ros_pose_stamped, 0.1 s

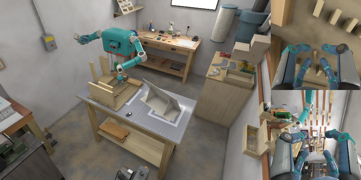R 351 -192 1409, 0 100 0, 71 0 71, 56, tips 0 -34 123, 35 0 123, 0 35 123, -35 0 123. L 455 322 1000, 0 0 -100, 40 92 0, 36, tips 0 26 122, 23 0 122, 0 -23 122, -23 0 122. Base. Camera 1657 1228 2123, -67 -39 -63, -50 86 0
right_pose: {position: {x: 0.3510, y: -0.1921, z: 1.4089}, orientation: {x: -0.272, y: -0.653, z: -0.653, w: 0.271}}
right_gripper: {position: 0.0556}
right_thumb: {thumb_x: 0.0000, thumb_y: -0.0344, thumb_z: 0.1234}
right_index: {index_x: 0.0349, index_y: 0.0000, index_z: 0.1233}
right_middle: {middle_x: 0.0000, middle_y: 0.0347, middle_z: 0.1228}
right_ring: {ring_x: -0.0345, ring_y: 0.0000, ring_z: 0.1232}
left_pose: {position: {x: 0.4548, y: 0.3221, z: 1.0001}, orientation: {x: -0.206, y: -0.979, z: 0.001, w: 0.001}}
left_gripper: {position: 0.0360}
left_thumb: {thumb_x: 0.0000, thumb_y: 0.0259, thumb_z: 0.1223}
left_index: {index_x: 0.0230, index_y: 0.0000, index_z: 0.1220}
left_middle: {middle_x: 0.0000, middle_y: -0.0235, middle_z: 0.1219}
left_ring: {ring_x: -0.0231, ring_y: 0.0000, ring_z: 0.1219}
base: {forward: 0.0000, left: 0.0000, turn_left: 0.000}

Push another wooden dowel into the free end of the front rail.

right_thumb: {thumb_x: 0.0000, thumb_y: -0.0337, thumb_z: 0.1234}
right_index: {index_x: 0.0346, index_y: 0.0000, index_z: 0.1232}
right_middle: {middle_x: 0.0000, middle_y: 0.0341, middle_z: 0.1228}
right_ring: {ring_x: -0.0342, ring_y: 0.0000, ring_z: 0.1232}
left_pose: {position: {x: 0.4528, y: 0.3228, z: 0.9937}, orientation: {x: -0.231, y: -0.973, z: 0.001, w: 0.001}}
left_gripper: {position: 0.0340}
left_thumb: {thumb_x: 0.0000, thumb_y: 0.0249, thumb_z: 0.1223}
left_index: {index_x: 0.0210, index_y: 0.0000, index_z: 0.1220}
left_middle: {middle_x: 0.0000, middle_y: -0.0215, middle_z: 0.1220}
left_ring: {ring_x: -0.0211, ring_y: 0.0000, ring_z: 0.1219}
base: {forward: -0.0001, left: 0.0000, turn_left: 0.000}
